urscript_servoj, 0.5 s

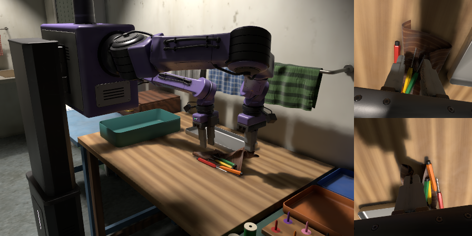R joints 108 65 48 107 -70 -74 -29, 462 -330 103, 1 1 -100, -100 1 -1, 2. L joints 65 -6 91 70 -85 -95 15, 432 -149 67, 0 -10 -100, 100 -1 0, 30. Torso joints 821. Base. Camera -330 -939 536, 58 75 -32, 79 -62 -1
servoj([1.8815, 1.1337, 0.8418, 1.8737, -1.2133, -1.2958, -0.5092]) # right
rq_move(249) # right
servoj([1.1270, -0.0968, 1.5956, 1.2285, -1.4891, -1.6638, 0.2586]) # left
rq_move(173) # left
set_torso([0.821])
set_base([0.000, 0.000, 0.0000])

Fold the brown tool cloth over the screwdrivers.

servoj([1.9380, 1.1422, 0.8614, 1.8970, -1.1502, -1.3775, -0.4786]) # right
rq_move(245) # right
servoj([1.1260, -0.0981, 1.5950, 1.2263, -1.4905, -1.6621, 0.2571]) # left
set_base([0.000, 0.000, 0.0002])
